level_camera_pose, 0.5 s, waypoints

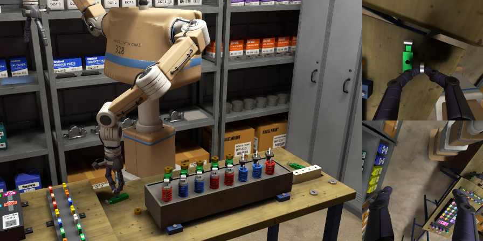R -619 249 1607, 0 100 0, 78 0 -63, 126, tips 0 -74 146, 0 74 147. L -249 749 1241, 0 100 0, -72 0 70, 6, tips 0 11 147, 0 -12 147. Base. Camera 1582, 0 35 93, 100 0 0
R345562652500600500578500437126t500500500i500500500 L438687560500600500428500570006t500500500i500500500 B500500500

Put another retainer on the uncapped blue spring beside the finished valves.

R346562651 L440685561497600502424497565000t500492496i500513494
